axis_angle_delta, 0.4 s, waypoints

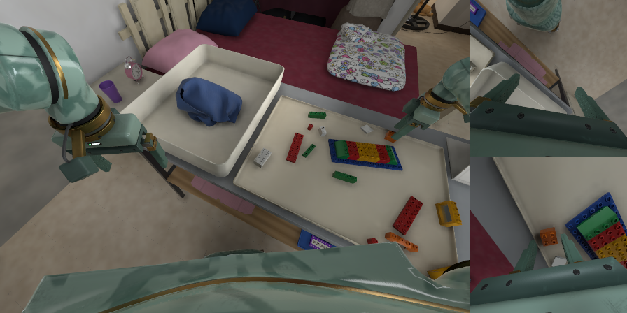R 500 -607 45, -1 0 -100, -77 64 0, 48. L 357 193 195, 0 0 -100, 0 100 0, 110. Base. Camera 169 -6 512, 51 -4 -86, -8 -100 0

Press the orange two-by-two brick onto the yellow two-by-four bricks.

right position: -0.1 0.0 -1.8; rotation: 0.54 0.51 0.67 0.1
left position: 0.0 0.0 0.0
base: 0.0 0.0 0.0
